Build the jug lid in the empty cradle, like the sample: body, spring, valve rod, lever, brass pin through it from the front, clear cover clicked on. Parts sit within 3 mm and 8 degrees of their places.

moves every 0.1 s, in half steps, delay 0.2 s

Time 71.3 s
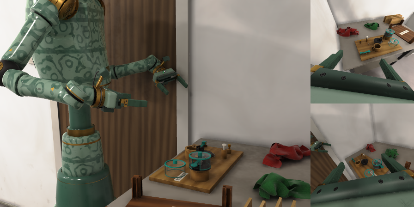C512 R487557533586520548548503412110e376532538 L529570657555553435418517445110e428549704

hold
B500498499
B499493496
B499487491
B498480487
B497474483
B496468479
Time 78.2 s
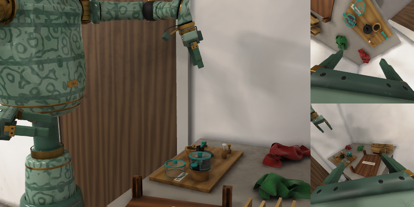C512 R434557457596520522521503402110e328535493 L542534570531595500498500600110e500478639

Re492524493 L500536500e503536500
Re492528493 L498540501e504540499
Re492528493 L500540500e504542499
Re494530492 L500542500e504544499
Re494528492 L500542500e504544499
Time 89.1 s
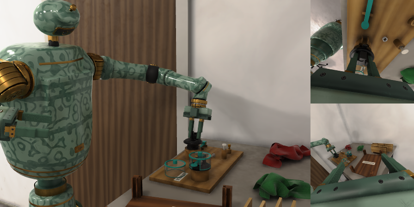C512 R434557457596520521521503402110e325575480 L541613596483595474585501448027e499550661

L500514500
L500510500
L500508500
L500506500
L500504500
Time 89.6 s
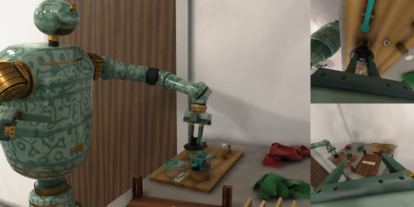C512 R434557457596520521521503402110e325575480 L542618595484595475586501448027e499552660

hold
hold
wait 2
L500500500500500500517
hold
hold
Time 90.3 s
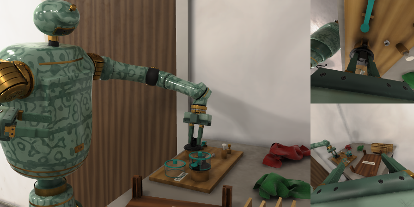C512 R434557457596520521521503402110e325575480 L542618595484595475586501448028e499553660

hold
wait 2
L504474505500502500500
L509446508502504499483
L522432509506508495500
L533440507511514492500
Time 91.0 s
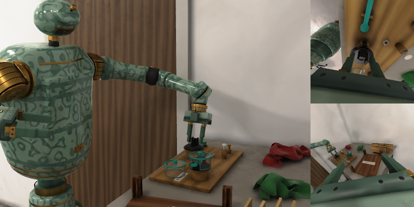C512 R434557457596520521521503402110e325575480 L542615596484595475585501448044e499552660

L549470498516522488500
L552508493519526486500
L552544489520528483500
L550566487518528481500
L542578486517524482500
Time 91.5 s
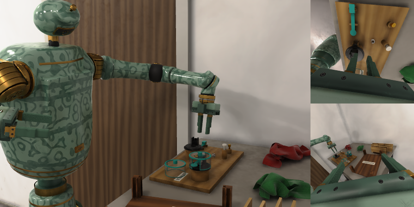C512 R434557457596520521521503402110e325575480 L553608596490599489575500434027e503548653

L532574489512518486500
L518554494506510491500
L506532498
L503514500500502497500
L500506500
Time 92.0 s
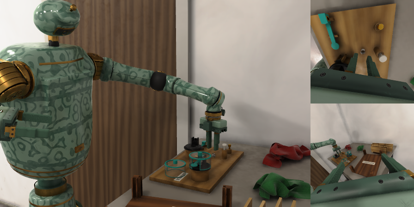C512 R434557457596520521521503402110e325575480 L561624593499600500564500423027e506556640

hold
hold
hold
L501512502
L501524502
L500530500e498506491
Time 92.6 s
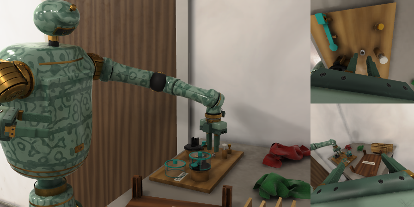C512 R434557457596520521521503402110e325575480 L561626593500600500563500422027e506557639

L500526500
L500518500
L500512500
L500506500
hold
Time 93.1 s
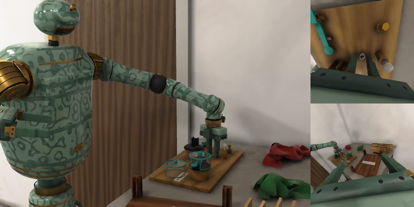C512 R434557457596520521521503402110e325575480 L561632593500600500563500422027e506559637

L500500500500500500484
hold
L500500500
hold
hold
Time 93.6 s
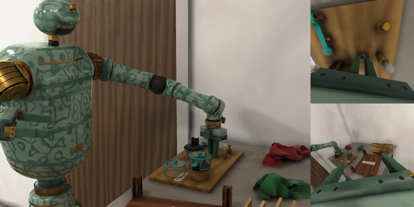C512 R434557457596520521521503402110e325575480 L561632593500600500563500422015e506559637

hold
L498474501
L496444501500498500500
L492412499500496500500
L483396498500492500500
L472388496500488500500
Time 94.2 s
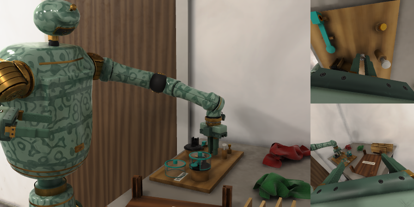C512 R434557457596520521521503402110e325575480 L561627593500600500563500423015e506557639

L462392496500484503500
L449402496500478503500
L441418495500474503500
L438454494500472503500
L442494493500474503500
